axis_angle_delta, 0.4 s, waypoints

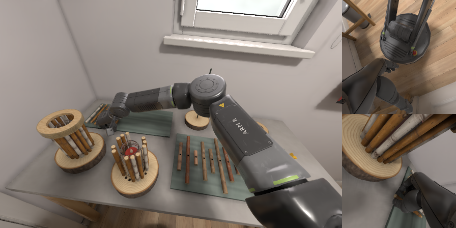R 634 41 803, 23 -12 -97, 47 88 0, 2, tips 15 34 125, 16 58 126, 6 44 72, -10 41 64, -22 40 58. L 220 263 639, 16 45 -88, 38 79 48, 96, tips 15 12 123, 21 -106 124, 4 -106 125, -13 -107 122, -28 -104 102. Base. Head -24 32. Camera 159 -35 1272, 67 -35 -65, -40 -91 7

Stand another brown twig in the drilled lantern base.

right position: 5.0 -2.6 11.1; rotation: -0.47 -0.88 0.00 25.9; gripper: 0.0; thumb: 0.0 0.4 0.0; index: 0.0 -0.3 -0.1; middle: 0.0 0.0 0.0; ring: 0.0 0.0 0.0; little: 0.0 0.0 0.0
left position: 0.0 0.0 0.0; rotation: 0.88 -0.48 -0.04 0.1
base: 0.0 0.0 0.0
